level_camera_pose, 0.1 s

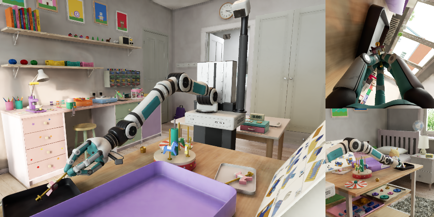R -297 294 608, -59 33 -74, -62 -77 16, 3, tips 0 -9 146, 10 -4 147, 8 8 146, -3 8 149, -7 -2 146. Base. Camera 362, 0 16 99, 100 1 0
R426574402441533426438423516003t500500500i500500500m500500500r500500500l500500500 B500500500

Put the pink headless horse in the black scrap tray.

R423574398441533426438423516000t500502499i495504497m499497498r503492495l504501498
